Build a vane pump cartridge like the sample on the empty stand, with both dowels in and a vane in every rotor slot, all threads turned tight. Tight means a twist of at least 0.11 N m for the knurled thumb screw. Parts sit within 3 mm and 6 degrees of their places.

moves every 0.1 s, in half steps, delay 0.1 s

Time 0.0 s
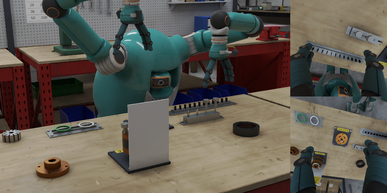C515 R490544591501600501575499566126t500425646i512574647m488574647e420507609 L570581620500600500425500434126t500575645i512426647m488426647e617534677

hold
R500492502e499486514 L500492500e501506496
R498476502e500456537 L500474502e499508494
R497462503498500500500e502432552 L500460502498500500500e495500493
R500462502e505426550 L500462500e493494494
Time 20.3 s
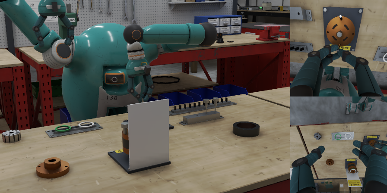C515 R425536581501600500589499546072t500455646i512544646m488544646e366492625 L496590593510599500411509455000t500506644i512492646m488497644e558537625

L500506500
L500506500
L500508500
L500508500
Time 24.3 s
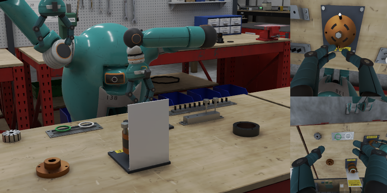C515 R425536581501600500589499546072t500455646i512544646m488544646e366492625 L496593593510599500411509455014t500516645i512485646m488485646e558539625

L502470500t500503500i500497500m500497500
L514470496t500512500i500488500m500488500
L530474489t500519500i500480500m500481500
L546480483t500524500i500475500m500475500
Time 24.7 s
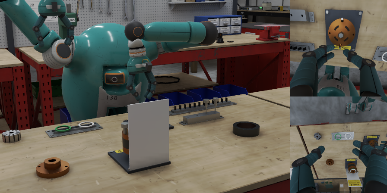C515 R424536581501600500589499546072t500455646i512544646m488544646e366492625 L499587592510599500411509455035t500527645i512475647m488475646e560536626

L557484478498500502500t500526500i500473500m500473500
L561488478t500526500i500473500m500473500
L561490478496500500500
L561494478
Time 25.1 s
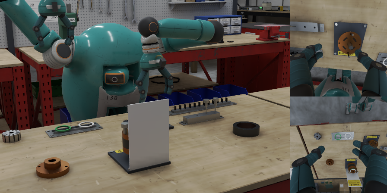C515 R425536581501600500589499546072t500455646i512544646m488544646e366492625 L512584587509600498411507454096t500557646i512444647m488444647e567535631

L561496478498502500500
L563498478498500500500
L563498478496500500500
L563498478
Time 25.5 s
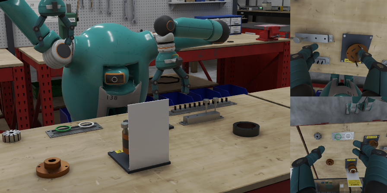C515 R425536581501600500589499546072t500455646i512544646m488544646e366492625 L526583583509600496411506455102t500560646i512441647m488441647e574536637

L563500478498500500500
L563502478496500500500
L561502478
L563500476496500500500
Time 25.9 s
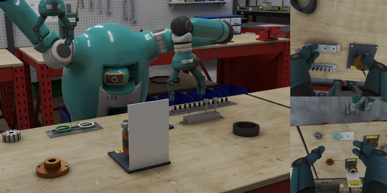C515 R425536581501600500589499546072t500455646i512544646m488544646e366492625 L539583578508599494411505455102t500560646i512441647m488441647e578537641

L563502478
L563504478498500500500
L561506478498500500500
L563506478496500500500
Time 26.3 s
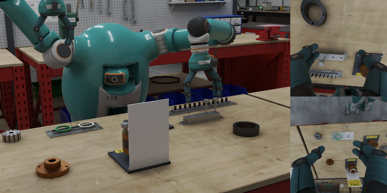C515 R425536581501600500589499546072t500455646i512544646m488544646e366492625 L553584573508599493411504455102t500560646i512441647m488441647e581539643

L561508478
L561510478496500500500
L561510478
L561512478498500500500
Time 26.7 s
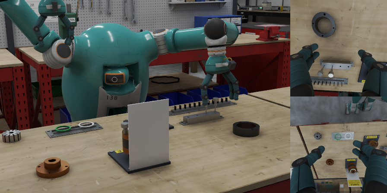C515 R425536581501600500589499546072t500455646i512544646m488544646e366492625 L566585568507599490411502455102t500560646i512441647m488441647e582540645

L561514478498500500500
L561520478496500500500
L557522478
L550526483498500500500
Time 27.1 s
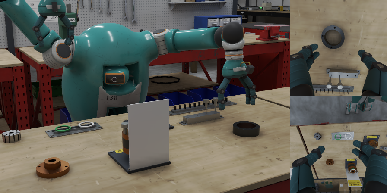C515 R425536581501600500589499546072t500455646i512544646m488544646e366492625 L579589563507599489411501455102t500560646i512441647m488441647e581543644

L540528485
L528528491498500500500
L514524496
L506514498
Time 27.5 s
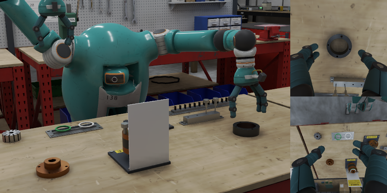C515 R425536581501600500589499546072t500455646i512544646m488544646e366492625 L586595561506599488411500455102t500560646i512441647m488441647e581546642

hold
hold
hold
R498502496
R488512482500496500500
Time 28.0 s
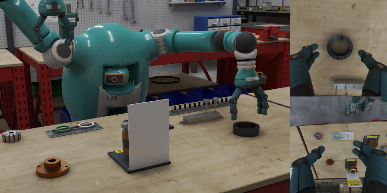C515 R424536581501600500589499546072t500455646i512544646m488544646e366492625 L586596561506599488411500455102t500560646i512441647m488441647e581546642

R471526465500492500500e486514486
R455542447500488500500e480522483
R440558436500482502500e473532475
R430576428500478504500e469540467
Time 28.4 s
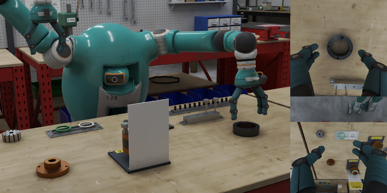C515 R415545570501600501584499554072t500455646i512544646m488544646e361497621 L586596561506599488411500455102t500560646i512441647m488441647e581546642

R426590430502474506500e469544463
R424602438504470508500
R427608448506466510500
R435604460506466510500e479546465
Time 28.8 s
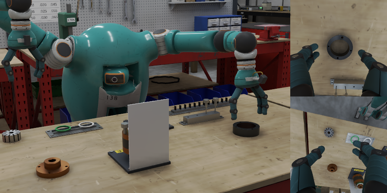C515 R399566557496600504571500570072t500455646i512544646m488544646e355507613 L586596561506599488411500455102t500560646i512441647m488441647e581546643

R447596471508470510500e481542469
R459580481506474508500e487534474
R472554489504480506500e494522484
R486530494502488504500e496512492
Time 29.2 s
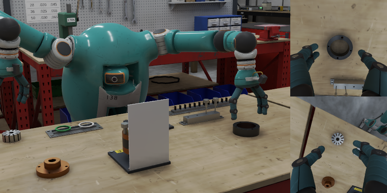C515 R390583552490599508556500583072t500455646i512544646m488544646e352514607 L586596561506599488411500455102t500560646i512441647m488441647e581546642

R494510498e500504498
hold
hold
hold
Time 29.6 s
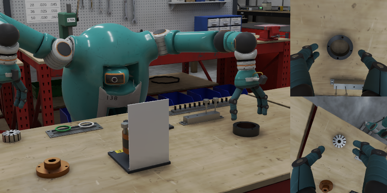C515 R389584552488599508555500584072t500455646i512544646m488544646e352515607 L586596561506599488411500455102t500560646i512441647m488441647e581546642

R502522502
R502544502
R502554502
R502548502
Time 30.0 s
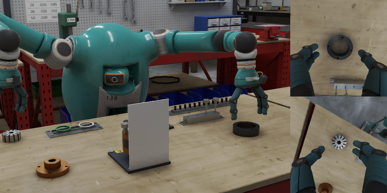C515 R389591552488599508555500584072t500455646i512544646m488544646e352516605 L586596561506599488411500455102t500560646i512441647m488441647e581546642

R500530502
R500510500
hold
hold
hold
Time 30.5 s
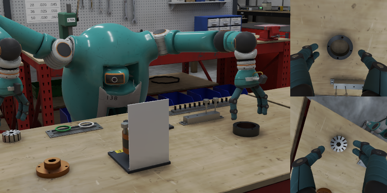C515 R389595552488599508555500584072t500455646i512544646m488544646e352517604 L586596561506599488411500455102t500560646i512441647m488441647e581546642

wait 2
R500516500
R502534498
R502548498
R502550498t500504500i500496500m500496500
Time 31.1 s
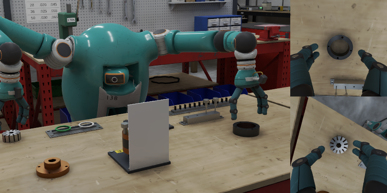C515 R390601552488599508555500584072t500455646i512544646m488544646e352520602 L586596561506599488411500455102t500560646i512441647m488441647e581546642

R500538500t500505500i500495500m500495500
R500524500t500505500i500495500m500495500
R500510500t500505500i500495500m500495500
R500504500t500505500i500495500m500495500
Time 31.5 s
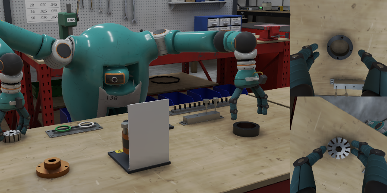C515 R390607552488599508555500584061t500461646i512539646m488539646e352522600 L586596561506599488411500455102t500560646i512441647m488441647e581546642

Rt500505500i500495500m500495500
Rt500505500i500495500m500495500
Rt500500499i500495500m500495500
Rt500501500i500499500m500499500
Rt500508498i500496499m500496499
Rt500515497i500492498m500492498
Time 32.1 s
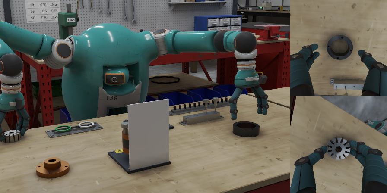C515 R389608552488599508555500584051t500465645i512534646m488534646e352522600 L586596561506599488411500455102t500560646i512441647m488441647e581546642

Rt500519496i500488498m500488498
Rm500488498
Ri500487498m500487498
hold
R500496500
R500480500
R504460500
R522438505
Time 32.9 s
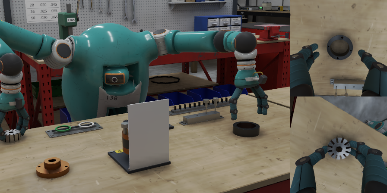C515 R389605552488599508555500584050t500466645i512534646m488534646e352521601 L586596561506599488411500455102t500560646i512441647m488441647e581546642

R544426513500502500500
R573432520500504500500
R593446523500504500500
R603458525500504500500e512602422
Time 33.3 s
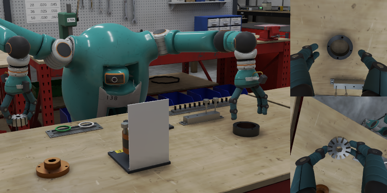C515 R401591555488599508556500583050t500466645i512534647m488534646e352527597 L586596561506599488411500455102t500560646i512441647m488441647e581546642

R603464525500504500500
R609468527e565588404
R609474531500504500500e578544418
R609476531e586512430
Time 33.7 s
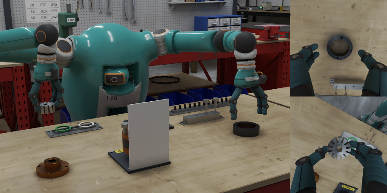C515 R424584561488599508558500582050t500466645i512534647m488534647e364544578 L586596561506599488411500455102t500560646i512441647m488441647e581546642

R609480531500504498500e592494439
R609484531e593480449
R609482529500504498500e595466459
R611484531e599458467
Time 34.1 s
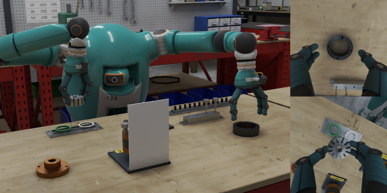C515 R447581567488599508560501580050t500466645i512534647m488534647e384541566 L586596561506599488411500455102t500560646i512441647m488441647e581546642

R611486531502504498500e599452477
R609488529500504498500e602454485
R609490529500504500500e606468489
R609494531e606472495
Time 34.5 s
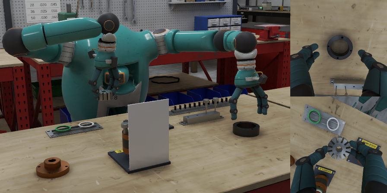C515 R471578574488599508562501578050t500466645i512534647m488534647e407532562 L586596561506599488411500455102t500560646i512441647m488441647e581546642

R609496531500502498500e604472505
R609500529498504498500e604484511
R603508529500504498500e600500513
R575522522e572512510
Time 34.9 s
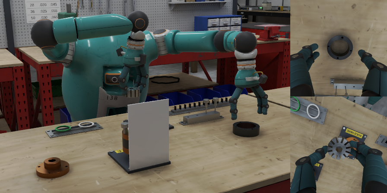C515 R494578580488599509564501577050t500466645i512534647m488534647e430529564 L586595561506599488411500455102t500560646i512441647m488441647e581546642

R542528511e538514505
R516520504
hold
hold
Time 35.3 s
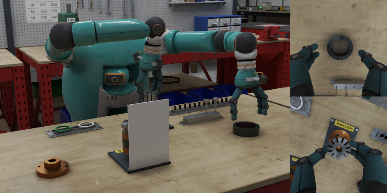C515 R503583582489599509565500576050t500466645i512534647m488534647e436531565 L586596561506599488411500455102t500560646i512441647m488441647e581546642

hold
hold
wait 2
R500500502500502500500
R500504504502504500500
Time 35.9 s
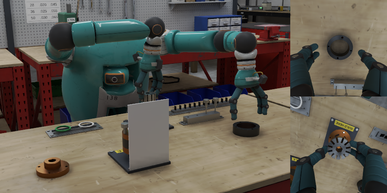C515 R502583582489599509565500576050t500466645i512534647m488534647e435531565 L586596561506599488411500455102t500560646i512441647m488441647e581546642

R498506504
R498506502502502500500
R500506502
R500506500
